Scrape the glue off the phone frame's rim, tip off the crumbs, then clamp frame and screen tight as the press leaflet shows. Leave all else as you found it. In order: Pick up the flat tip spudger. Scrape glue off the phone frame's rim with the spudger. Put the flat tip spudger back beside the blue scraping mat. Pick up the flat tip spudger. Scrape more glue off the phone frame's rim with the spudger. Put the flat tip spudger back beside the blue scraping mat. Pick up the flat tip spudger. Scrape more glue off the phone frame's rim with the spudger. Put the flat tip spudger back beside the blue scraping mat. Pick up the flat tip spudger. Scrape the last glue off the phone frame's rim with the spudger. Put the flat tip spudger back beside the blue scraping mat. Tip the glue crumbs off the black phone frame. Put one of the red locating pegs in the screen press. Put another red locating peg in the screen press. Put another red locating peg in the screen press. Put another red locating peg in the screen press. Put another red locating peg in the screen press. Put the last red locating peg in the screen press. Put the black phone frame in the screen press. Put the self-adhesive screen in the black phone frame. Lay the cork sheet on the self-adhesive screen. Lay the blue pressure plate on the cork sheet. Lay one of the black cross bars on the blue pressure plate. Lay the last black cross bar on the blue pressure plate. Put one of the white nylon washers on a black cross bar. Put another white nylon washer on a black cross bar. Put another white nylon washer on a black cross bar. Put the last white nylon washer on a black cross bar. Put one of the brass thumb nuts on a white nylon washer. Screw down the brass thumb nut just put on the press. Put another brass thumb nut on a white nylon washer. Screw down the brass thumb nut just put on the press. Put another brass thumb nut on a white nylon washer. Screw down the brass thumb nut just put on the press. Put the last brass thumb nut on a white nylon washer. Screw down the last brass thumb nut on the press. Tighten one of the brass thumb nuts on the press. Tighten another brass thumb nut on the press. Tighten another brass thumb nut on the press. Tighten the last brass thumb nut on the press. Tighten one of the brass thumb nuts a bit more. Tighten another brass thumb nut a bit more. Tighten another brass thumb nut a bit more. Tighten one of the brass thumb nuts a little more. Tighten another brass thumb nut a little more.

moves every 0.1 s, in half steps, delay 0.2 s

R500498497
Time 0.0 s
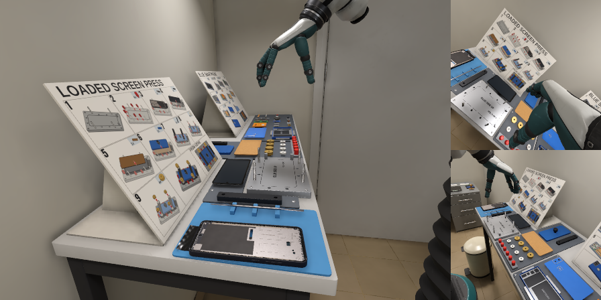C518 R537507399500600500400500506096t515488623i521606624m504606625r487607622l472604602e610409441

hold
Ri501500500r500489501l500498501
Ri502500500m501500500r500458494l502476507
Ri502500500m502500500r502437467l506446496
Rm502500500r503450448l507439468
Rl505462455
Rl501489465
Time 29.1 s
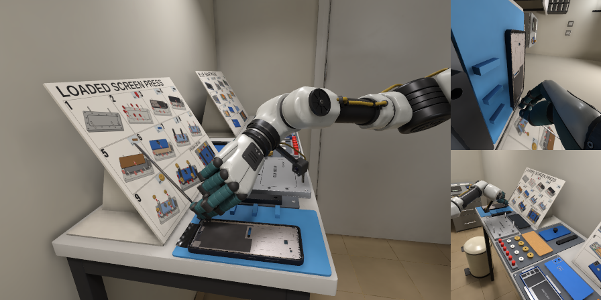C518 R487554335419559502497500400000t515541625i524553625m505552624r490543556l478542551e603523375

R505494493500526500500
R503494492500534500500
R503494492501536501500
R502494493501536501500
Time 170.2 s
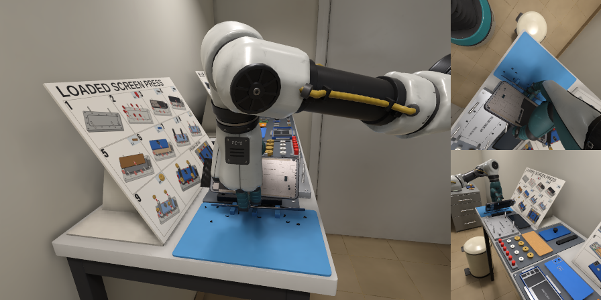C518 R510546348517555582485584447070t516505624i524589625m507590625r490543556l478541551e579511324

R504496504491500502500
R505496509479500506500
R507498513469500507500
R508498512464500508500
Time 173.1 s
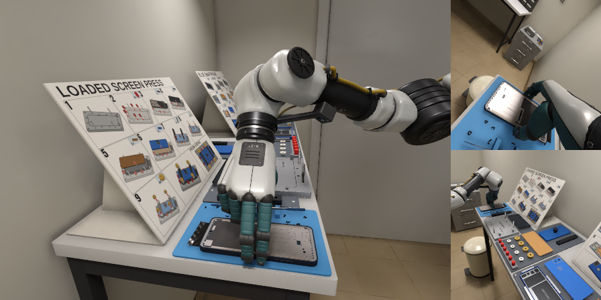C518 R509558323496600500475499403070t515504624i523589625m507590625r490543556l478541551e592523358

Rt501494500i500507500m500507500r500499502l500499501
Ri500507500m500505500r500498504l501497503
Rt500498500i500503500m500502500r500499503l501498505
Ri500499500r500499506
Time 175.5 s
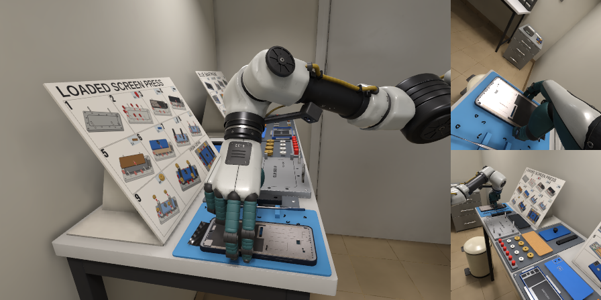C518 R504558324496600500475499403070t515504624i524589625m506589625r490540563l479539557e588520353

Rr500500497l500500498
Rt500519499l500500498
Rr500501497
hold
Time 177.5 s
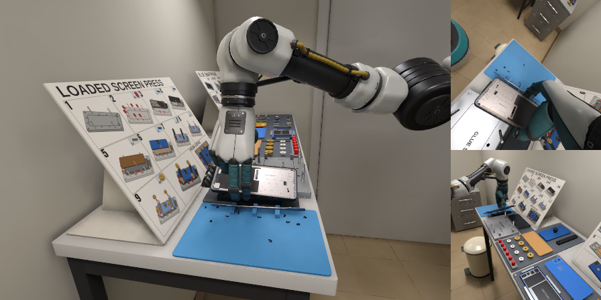C518 R507549353506588546477546414070t515504624i523588625m506588625r490543556l478541551e583513351

R501490483539502492500
R499490482537502493500
R499492482537502493500
R501492483534502493500
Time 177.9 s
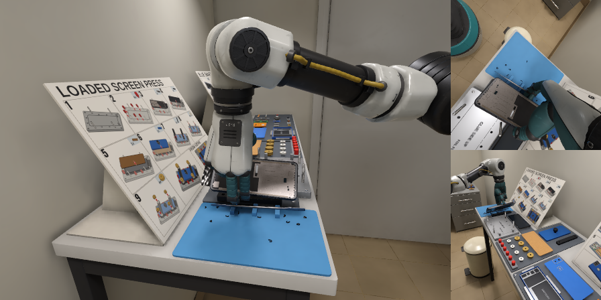C518 R506547351512572568479569431070t515504624i523588625m506588625r490543556l478541551e579511335

R502492485529500493500
R503494489521500497500
hold
hold
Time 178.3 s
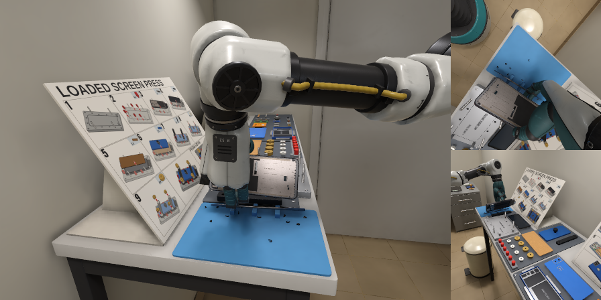C518 R505545349516554582482584448070t515504624i523588625m506588625r490543556l478541551e577505322

R504494499500500500500
hold
hold
R506496500
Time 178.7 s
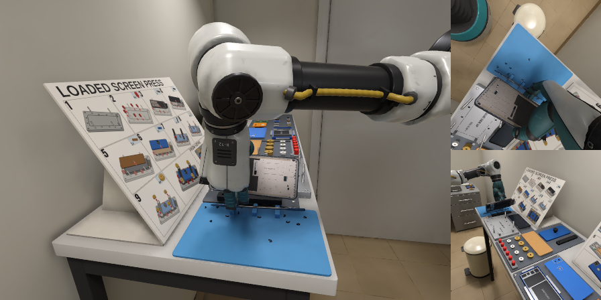C518 R505545349516552584482585451070t515504624i523588625m506588625r490543556l478541551e577503320

hold
hold
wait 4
R507496499
hold
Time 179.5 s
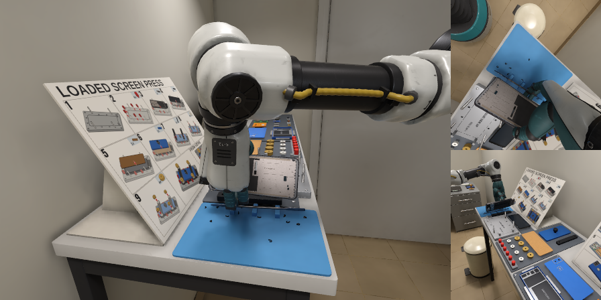C518 R505545349516552584482585451070t515504624i523588625m506588625r490543556l478541551e577503320

hold
R506494500
hold
hold
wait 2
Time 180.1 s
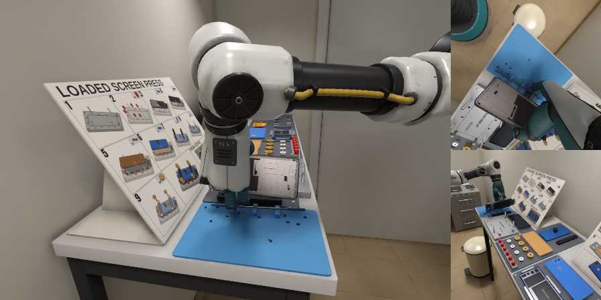C518 R506545349516552584482585451070t515504624i523588625m506588625r490543556l478541551e577504320

hold
R507496505490500504500
R508496509479498506500t499519499
R509498513469498507500
R508498512463498507500
R507498502461498508500
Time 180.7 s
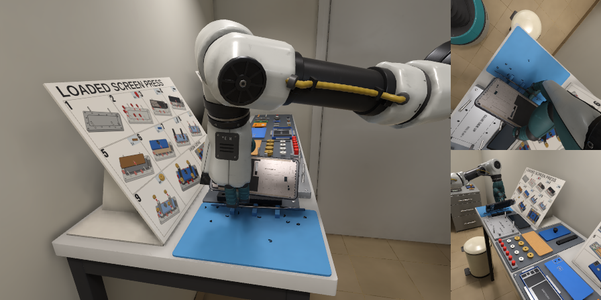C518 R506546350514560579481579442070t514504624i523588625m506589625r490543556l478541551e578507324

R505500490461498508500
R503500470461498508500
R499500452460498507500
R497504435460498507500
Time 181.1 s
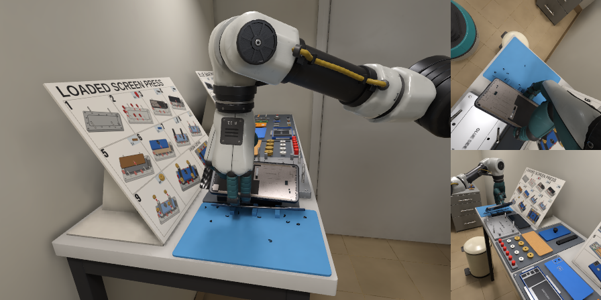C518 R506547348509580559478560423070t514504624i523588625m506589625r490543556l478541551e580513336

R495504426462500505500
R495504426462500505500t502519500
R493504425460500507500
R495506426460498507500
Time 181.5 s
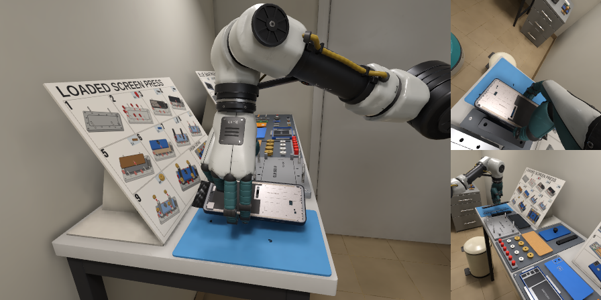C518 R504549334504594535476535409070t514504624i523588625m506589625r490543556l478541551e582515341

R496508428462498505500
R497516440469500504500
R498526456476500503500
R500530476486500502500
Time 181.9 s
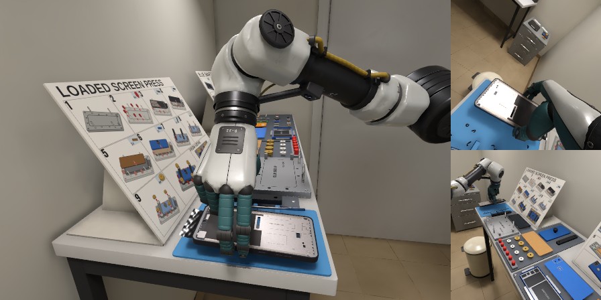C518 R502552318500600508476508403070t515503624i523588625m506588625r490543556l478541551e583516342

R503524492
R506512503
R507502510
R506496519
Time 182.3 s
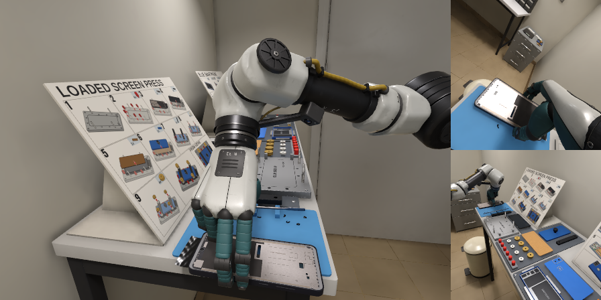C518 R502558313499600500476499403070t515503624i523588625m506588625r490543556l478541551e584519342

R508494523
R510494526
R510496526
R509496524
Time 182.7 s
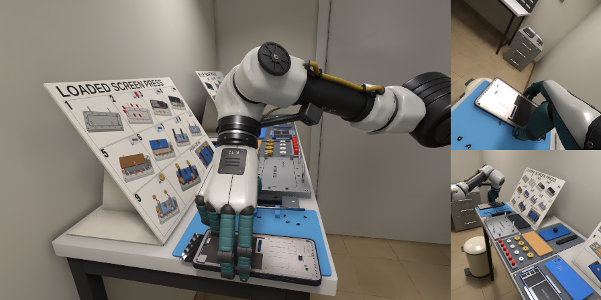C518 R503558317499600500476499403070t515503624i523588625m506588625r490543556l478541551e585519345

R509494522
R508496517
R507498513t500514500i500493500m500493499
Rt500505500i500498500m500497500
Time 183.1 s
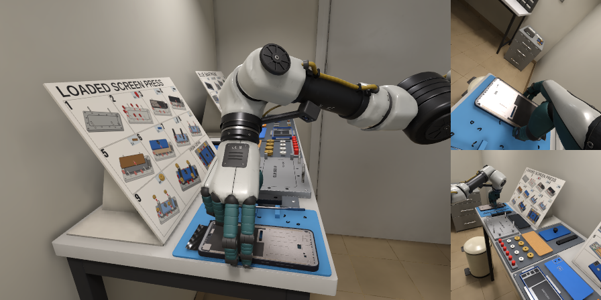C518 R504558322499600500476500403070t515503624i523588625m506588625r490543556l478541551e586519350

Rt500499500i500501500m500501500
Rt500497500i500503500m500503500
Rt500496500i500505500m500505500
Rt500495500i500506500m500507500r500500503l500500503
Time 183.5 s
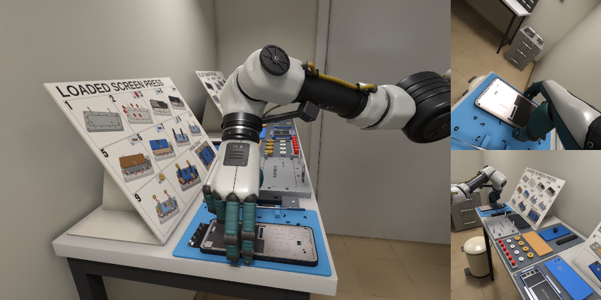C518 R504558323499600500476499403073t515501624i523589625m506589625r490543556l478541551e587519351

Rt500498500m500506500r500499504l500499503
Rm500503500r500498507l501498506
Rl500499504
Rm500499500r500501503l500500503
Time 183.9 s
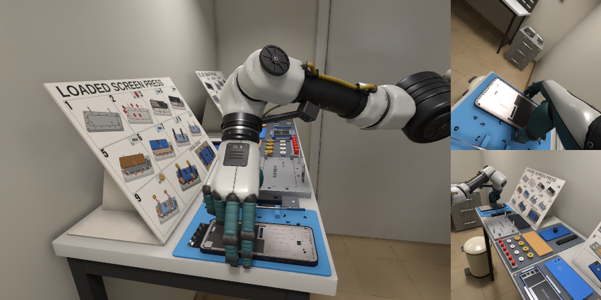C518 R504558323499600500476500403084t514497624i523595625m506597625r490542559l478541554e586519351

Rr500500502l500500502
Rr500500502
hold
Rr500499501l501500501
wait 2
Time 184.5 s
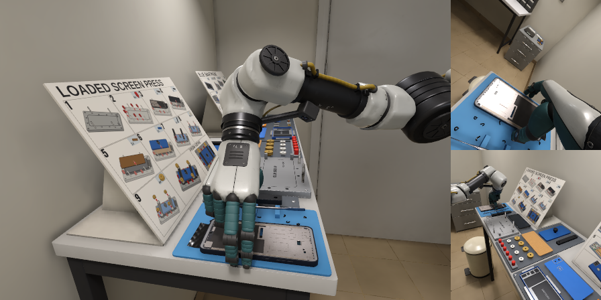C518 R504558323499600500476500403083t514497624i523596625m506596625r490540566l479540559e586519351

R503496500l500499501
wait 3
R503474500t501504500i500499500m500498500
R503452500t501509501i500496500m500496500r500501499l500501498
R503432500t500510500i500489500m500490500r500500501l501500500
R504426499t500512500i500488500m500488500r500500501
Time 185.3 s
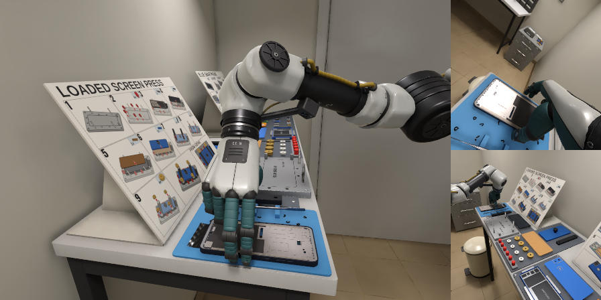C518 R504556323499600500476499403080t515500624i523595625m506595625r490540566l479539560e586519351

R504432499t500510500i500488500m500488500l500500501
R504446499t500510500i500488500m500488500
R504468499t500509500i500488500m500488500
R503486500t500509500i500488500m500488500
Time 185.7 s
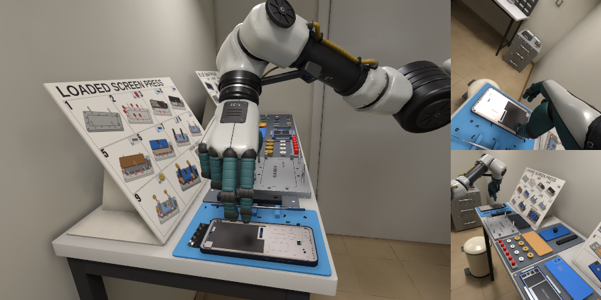C518 R504542323499600500476500403053t515513625i523581625m506581625r490540566l479539560e584515352

Rt500509500i500489500m500489500
Rt500510500i500495500m500495500
R504496499t500504500i500496500m500496500
Rt500504500
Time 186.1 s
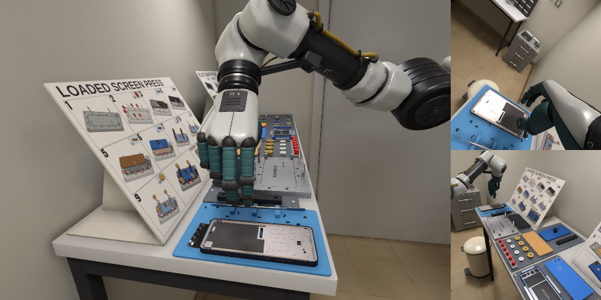C518 R504540323499600500476500403027t515524625i523566626m506566625r490540566l478539560e584513352

Rt500504498i500496499m500496499r500500499l501500499 B501500497
Rt500504499i500498499m500498499 B504502488
Rt500501500i500501500m500501500 B508504475
Rt500499501m500501501 B512506463
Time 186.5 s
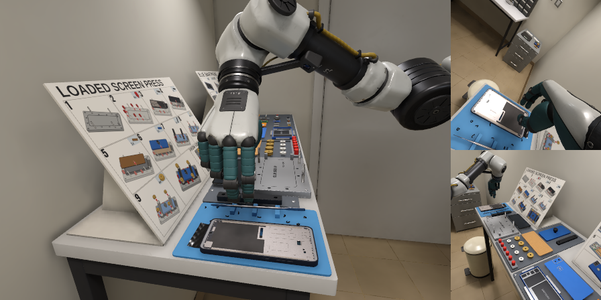C518 R504540324499600500476499403017t515531624i523562625m506563625r490540566l479539559e584513352

Rr500500501l500500501 B515507452
B518508442
B520509435
B522509428
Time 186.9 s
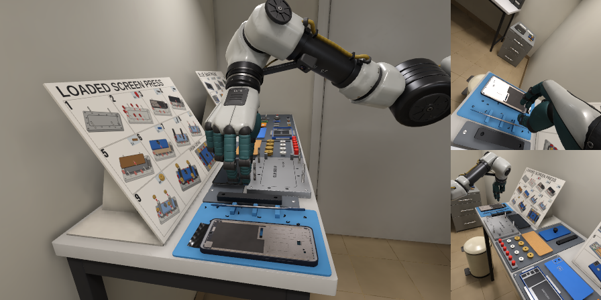C518 R506540341499600500464500407018t515530624i523564625m506564626r490540566l479539559e587513358

B523510426
B524510426
B523510428
B522509431
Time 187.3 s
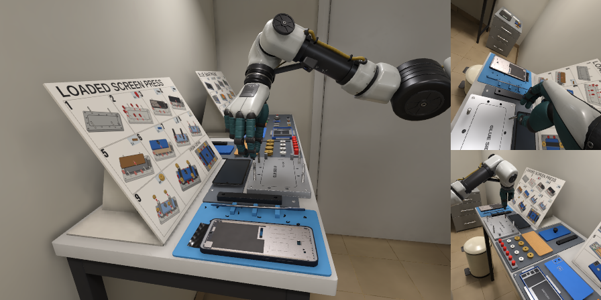C518 R514540372499600500444499417018t515530624i523564625m506563626r490540567l479539560e597513370

B519508438
B517507446
B514506456
B510505468
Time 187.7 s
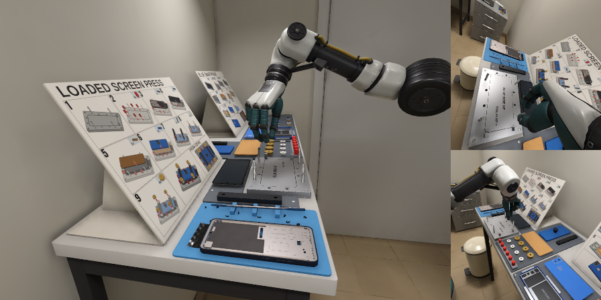C518 R527540397499600500428500430018t515530624i523564625m506563626r490540567l479539560e608513379

B506503481
B502501492
hold
hold
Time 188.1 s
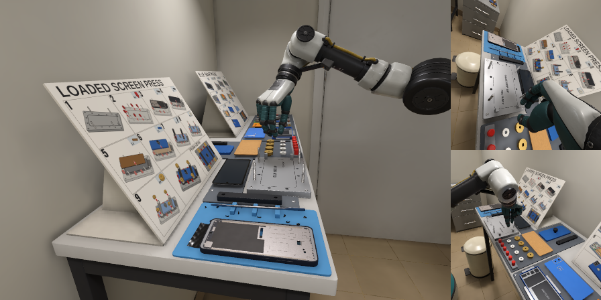C518 R533540407499600501423499437018t515530624i523564625m506563626r490540567l479539560e615513382

hold
hold
R506498503500508500500
R512498510500518500500
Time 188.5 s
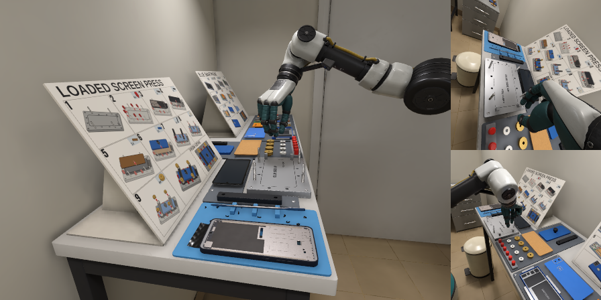C518 R534540407499600501423499437018t515530624i523564625m506563626r490540567l479539560e615513382

R516498518500528500500
R517498522500534500500
R517500522500538500500
R517500522500538500500
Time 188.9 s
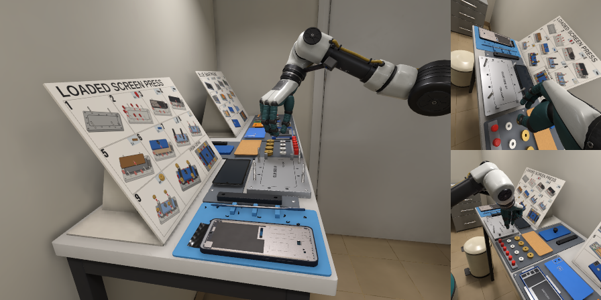C518 R536540410499600501414500449018t515530624i523564625m506563626r490540567l479539560e619515385

R519500523500538500500
R519500523500536500500
R519502523501536501500
R519502523501538501500
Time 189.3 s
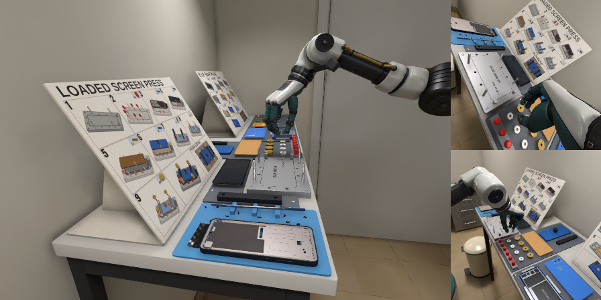C518 R539541416500600500403500474018t515530624i523564625m506563626r490540567l479539560e629516389

R520502525500538500500
R520502525500536500500
R522502526500536500500
R524502529500538500500
